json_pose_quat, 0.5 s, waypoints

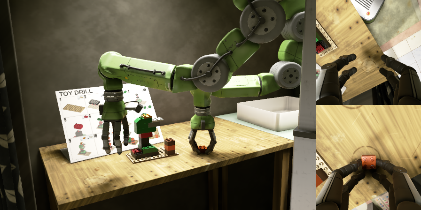R 312 -56 19, 5 -6 -100, -84 -54 -1, 27, tips 19 -20 149, 18 23 149, -18 16 147, -18 -16 147. L 421 299 121, 0 0 -100, -50 87 0, 57, tips 18 37 147, 18 -37 147, -18 -37 146, -18 36 146. Base. Camera -233 901 427, 61 -77 -20, -79 -62 -4
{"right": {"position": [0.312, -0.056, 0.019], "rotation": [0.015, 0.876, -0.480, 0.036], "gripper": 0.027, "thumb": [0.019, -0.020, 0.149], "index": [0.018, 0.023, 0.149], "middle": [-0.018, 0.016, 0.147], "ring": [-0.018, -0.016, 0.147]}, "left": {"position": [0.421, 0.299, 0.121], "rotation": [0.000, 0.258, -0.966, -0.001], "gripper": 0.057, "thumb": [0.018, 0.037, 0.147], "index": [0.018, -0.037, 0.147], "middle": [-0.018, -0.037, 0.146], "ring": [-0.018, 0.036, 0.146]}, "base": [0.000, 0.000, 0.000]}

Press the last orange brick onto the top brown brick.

{"right": {"position": [0.312, -0.056, 0.023], "rotation": [0.016, 0.876, -0.480, 0.035], "gripper": 0.010, "thumb": [0.018, 0.006, 0.134], "index": [0.018, -0.016, 0.127], "middle": [-0.018, -0.012, 0.131], "ring": [-0.018, 0.012, 0.131]}, "left": {"gripper": 0.058}}
